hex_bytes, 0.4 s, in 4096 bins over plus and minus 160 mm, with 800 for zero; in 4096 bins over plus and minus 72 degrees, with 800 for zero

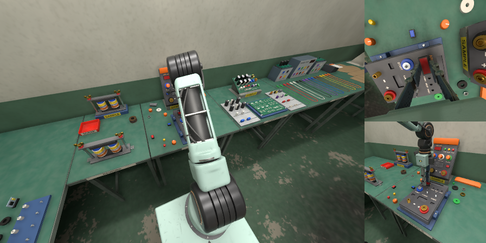R -5 585 671, 0 100 -1, -35 1 94, 29. Base. Camera 682, 0 72 69, 100 0 0

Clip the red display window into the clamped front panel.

7FE8058C580080080EE68800800800
